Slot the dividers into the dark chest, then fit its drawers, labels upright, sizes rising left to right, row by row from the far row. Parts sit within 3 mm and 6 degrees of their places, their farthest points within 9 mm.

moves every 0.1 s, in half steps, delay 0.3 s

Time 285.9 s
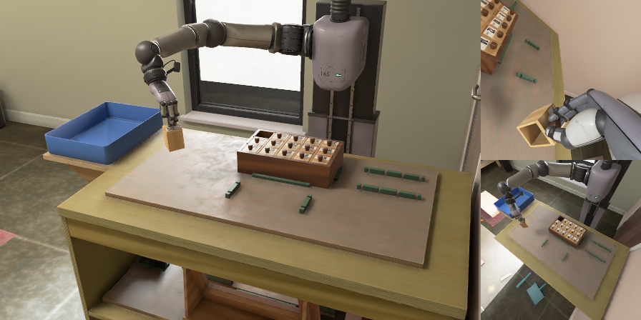C527 R448633569499600500559500419006t513528604i520545605m505547605r492535548e473591648

R588498541502414498500
R588498541502414498500
R588500541500414500500
R589498543500414500500e500502498
R587498543500414500500
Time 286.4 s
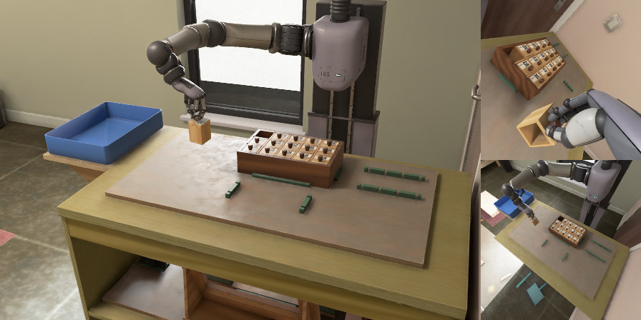C527 R464633576500600500592500461005t513528604i521545605m505547606r492536547e472591649

R586498541502414500500
R586498541502414498500
R588498541502414500500t499512496i498495498m500491496
R588498541502416500500
R586498541500416500500
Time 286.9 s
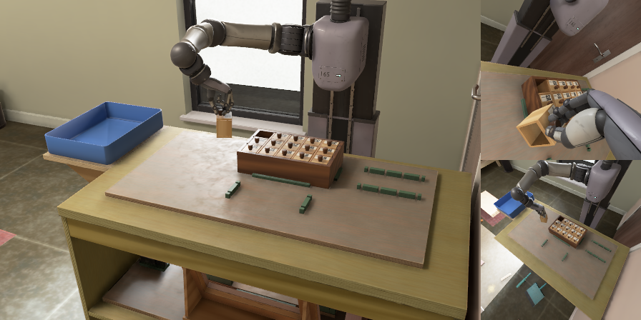C527 R483633585499600500596501527005t513528604i521545605m505547606r492536547e473590648

R586500541502416498500
R586502541502414498500e515472475
R582510539502420500500t500514496m499490495e518464473
R574522536500428500500t500516494i498493497m499490494e520460473
R558532529500444500500t501518494m499489494e517472477
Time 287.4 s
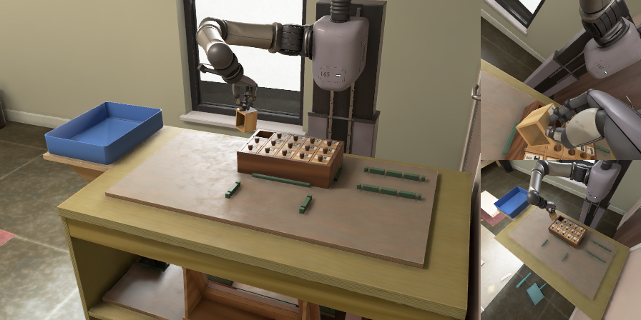C527 R501633593500600500565500576006t513528605i520545605m505547606r492536547e474588645

R537538518500464500500m500489494e511488481
R521532511502480500500
Rt499512496i499495498m501492496
R504508502
hold
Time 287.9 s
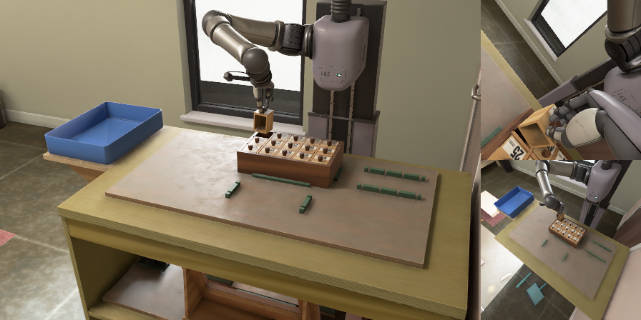C527 R511639599499600500532500595005t513528605i520545605m505547605r492536547e477582640

hold
hold
R500500498498502492500
R498502496495504488500
R498504498497504488500
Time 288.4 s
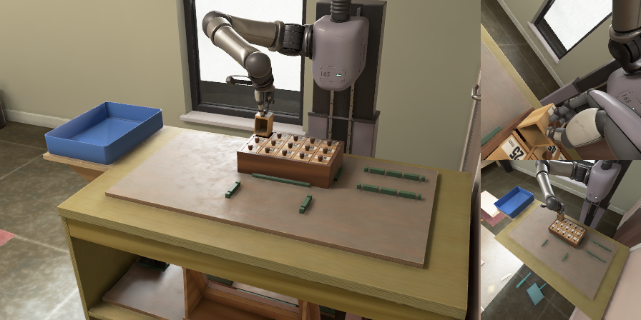C527 R512641599500600500531500595006t512528605i520545605m505547605r492536547e478583640

R500504498498502492500
R502506500
R504508500
R502508500
hold
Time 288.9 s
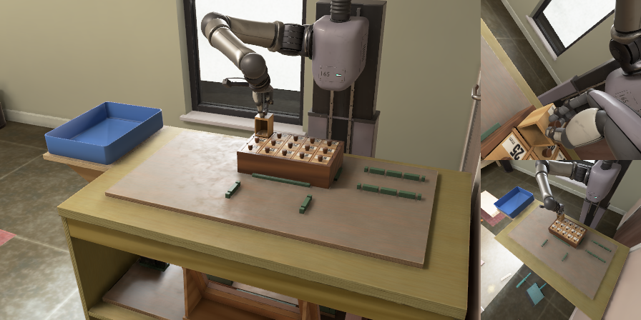C527 R511642598506600498532500595006t512528605i520545605m505547605r492536547e476584641

hold
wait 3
R504508502
R504520502500502500500
R504534502
R504546500502502498500
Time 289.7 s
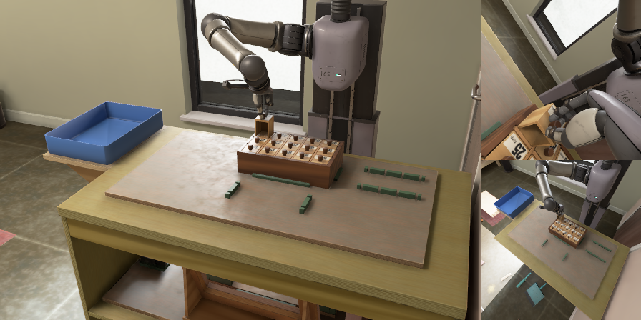C527 R511643598506600498532500595006t512528605i520545605m505547605r492536547e476585641

R502556500
R502562500
R502554500
R502542500
Ri499496499m499491495
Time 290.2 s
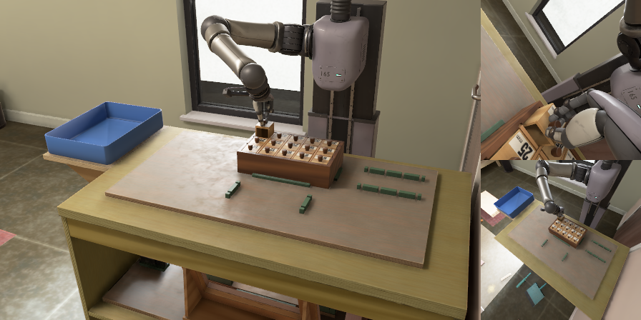C527 R512651598507600499533499594006t512528605i520545605m505547605r492536547e476588639

hold
R504502502
Rt500513496i499496498m500490495
hold
R502500500t500514495i499495498
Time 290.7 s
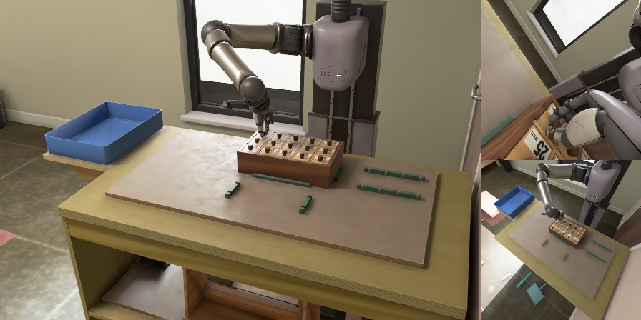C527 R511658598507600499533499594006t512528605i520545605m505547605r492536547e476590638

Rt500507498i499498499m499495497
R502498500t499500500i500500501m499500500
Rt500499500i500502500m499501500
R502496500t500497500i500503500m500503500
R502490500t500499500i500501500m500501500
R502478500500500502500t500498500i500502500m500502500
R502458500t500491500i500512500m500510500r500499503
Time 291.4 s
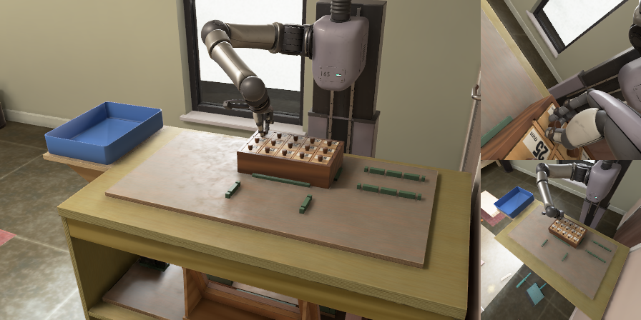C527 R512658598507600499533499594009t512526605i520547605m505549606r492536547e476590638

R502434500500500504500t500483500i500517500m500518500r500498505
R502410500500500506500t500478500i500523500m500523500r500498506e503466514
R504390500500500508500t500485500i500519500m500517500r500499505e505462514
R504384500500500508500r500499504
R504386502500500508500e515446511
